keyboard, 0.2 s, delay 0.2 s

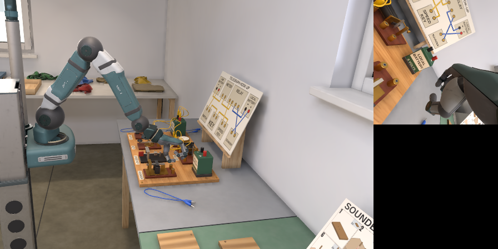R 12 634 1311, 35 89 -28, 91 -27 30, 12, tips 17 28 107, 17 66 108, 7 44 75. Base. Camera 755, 2 33 94, 100 -7 0

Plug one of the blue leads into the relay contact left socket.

> d15 f18 s42 k7 q2 j3
